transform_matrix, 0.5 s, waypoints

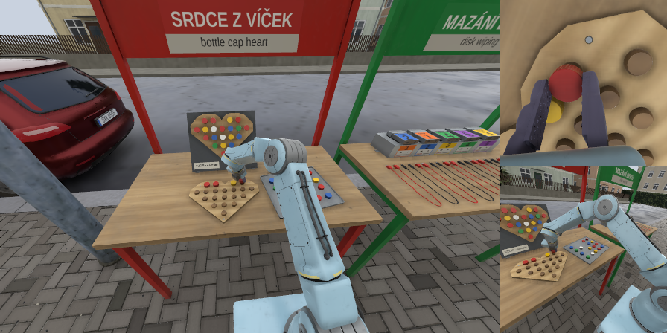R 686 146 50, 24 -25 -94, -71 -70 1, 30. Base. Camera 26 176 659, 78 -8 -62, -10 -100 0
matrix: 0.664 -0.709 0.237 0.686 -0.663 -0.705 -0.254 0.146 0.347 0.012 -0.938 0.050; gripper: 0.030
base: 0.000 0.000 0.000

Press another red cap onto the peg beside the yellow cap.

matrix: 0.664 -0.708 0.239 0.687 -0.662 -0.706 -0.253 0.145 0.348 0.010 -0.937 0.021; gripper: 0.001
